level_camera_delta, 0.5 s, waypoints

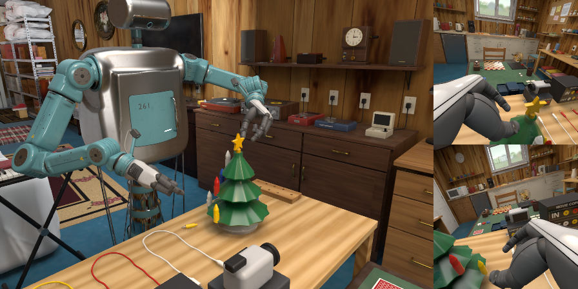R -116 364 796, 75 57 34, 41 0 -91, 25, tips 15 19 124, 15 75 126, 6 44 74. L 94 257 925, -50 69 -53, -74 -2 67, 12, tips 15 -28 124, 15 -66 125, 6 -43 74. Base. Camera 1345, 0 29 96, 100 2 0

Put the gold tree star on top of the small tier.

R500500500500500500499t500500500i500499500m500500500 L527579593488470505499t500499500i500501500m500500500 B500499500
